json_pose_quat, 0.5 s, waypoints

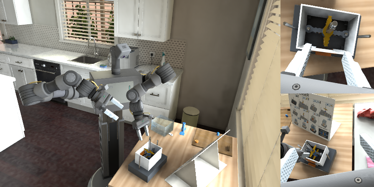R 507 -120 489, 41 71 -57, 87 -50 0, 110. L 430 74 227, 32 16 -93, 43 -90 -1, 55. Base. Camera 1372 -379 1016, -83 36 -42, 38 92 4
{"right": {"position": [0.507, -0.120, 0.489], "rotation": [0.231, -0.769, -0.443, -0.399], "gripper": 0.110}, "left": {"position": [0.430, 0.074, 0.227], "rotation": [0.043, -0.959, -0.216, -0.176], "gripper": 0.055}, "base": [0.000, 0.000, 0.000]}

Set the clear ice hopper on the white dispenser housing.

{"right": {"position": [0.506, -0.120, 0.490]}, "left": {"position": [0.431, 0.081, 0.249], "rotation": [0.040, -0.962, -0.202, -0.178], "gripper": 0.020}}
